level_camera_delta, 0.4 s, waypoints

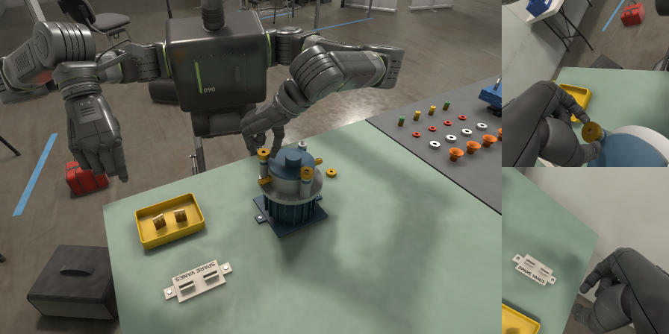R -249 368 435, 1 100 0, 42 0 -91, 7, tips 15 31 124, 15 63 125, 6 44 74, -10 40 66, -22 39 60. L 5 437 566, 1 100 0, 96 -1 -30, 16, tips 16 -25 125, 15 -67 125, 7 -45 62, -10 -43 56, -22 -41 51. Base. Camera 1417, -3 65 76, 100 5 0

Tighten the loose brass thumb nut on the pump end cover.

R501499501500500500501t499500500i500500499m500499499r500500500l500500500 L501500501500401501505t500503500i500496500m500500502r500501502l501500500 B500500500
